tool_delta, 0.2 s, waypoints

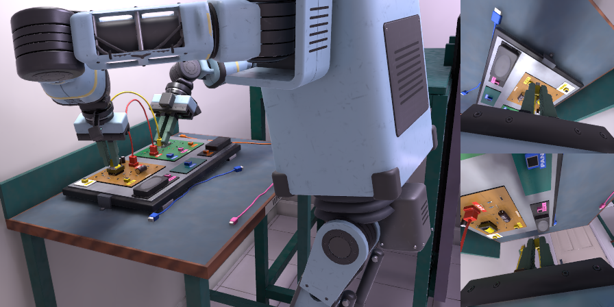R -192 351 1160, -29 72 -64, 91 0 -41, 11. L -303 371 1069, 2 95 30, -100 -1 10, 11. Base. Camera 1307, -1 32 95, 100 4 0

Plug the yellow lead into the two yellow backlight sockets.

R500500500500500500489 L500500500500501499490 B499502472
